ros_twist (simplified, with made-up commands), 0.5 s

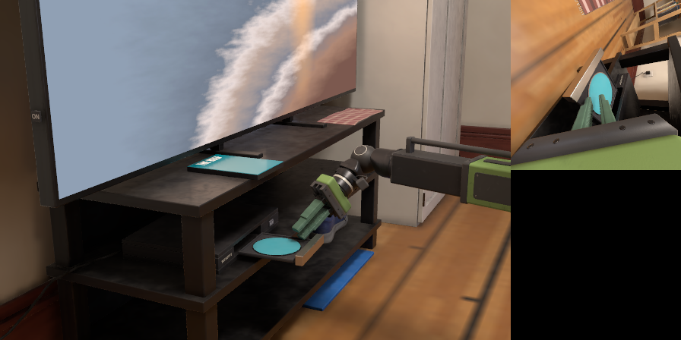R 57 760 358, -72 39 -58, -51 28 81, 16. Camera -1323 147 911, 85 45 -25, 47 -88 -2

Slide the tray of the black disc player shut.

twist: {linear: {x: 0.029, y: -0.015, z: 0.034}, angular: {x: 0.07, y: 0.14, z: 0.00}}
gripper: {position: 0.016}
